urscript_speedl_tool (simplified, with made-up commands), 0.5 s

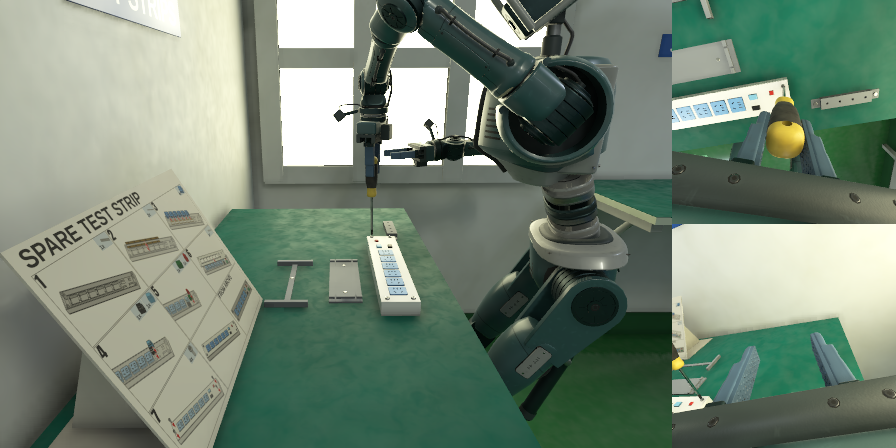R 169 198 1359, -98 6 -19, -19 2 98, 58. L 90 196 1081, 1 100 1, 39 -1 92, 32. Base. Camera 402, 0 30 96, 100 0 0

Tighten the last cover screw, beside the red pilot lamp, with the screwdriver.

right: speedl(in_tool([0.000, 0.000, 0.000, 0.00, 0.00, 0.00]), a=5)
right: rq_move(120)
left: speedl(in_tool([-0.002, 0.000, 0.003, 0.00, 0.02, -1.93]), a=5)
left: rq_move(255)
set_base([0.000, 0.000, 0.000])
